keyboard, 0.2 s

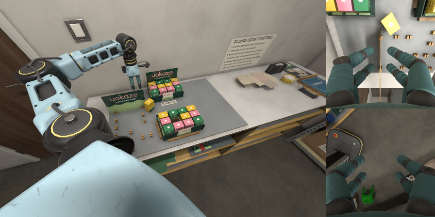R 525 375 -87, 0 100 0, 96 0 -29, 58, tips 19 -37 131, 19 37 131, -19 38 131, -19 -37 131. L -156 399 509, 0 100 0, 28 0 -96, 23, tips 19 20 131, 19 -19 131, -19 -20 131, -19 20 131. Base. Head 43 50. Camera 614, 0 77 64, 100 0 0

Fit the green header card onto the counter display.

L> d1 f19 w1 x9 thumb 0 -5 0 index 0 5 0 middle 0 4 0 ring 0 -5 0
